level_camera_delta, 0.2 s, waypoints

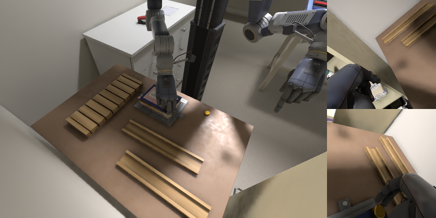R 32 501 397, 1 100 -5, 10 -5 -99, 33, tips 12 22 125, 23 70 126, 6 69 125, -10 40 66, -22 40 59. L 392 381 340, 0 100 0, 55 0 84, 63, tips 15 7 124, 15 -99 126, 6 -44 74, -10 -40 66, -21 -39 59. Base. Camera 571, 1 79 61, 100 -1 0

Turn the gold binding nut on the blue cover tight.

R504503501500499499499t502501500i500501500m500500500r500500499l500500500 L500500500500500500499t499500500i500500500m500500500r500499499l501500499 B501499500
